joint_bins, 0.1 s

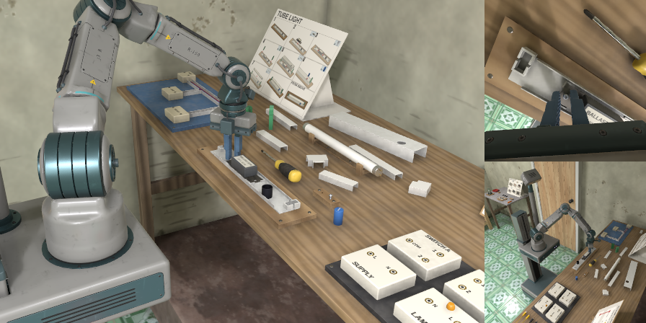R joints -67 56 -55 98 55 57 135, 520 273 883, 0 0 -100, 59 -81 0, 14. Torso joints 537. Base. Camera -136 -902 1528, 45 78 -44, 87 -50 1

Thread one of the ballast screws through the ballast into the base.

132 123 136 128 120 123 93 33 128 128 128 128
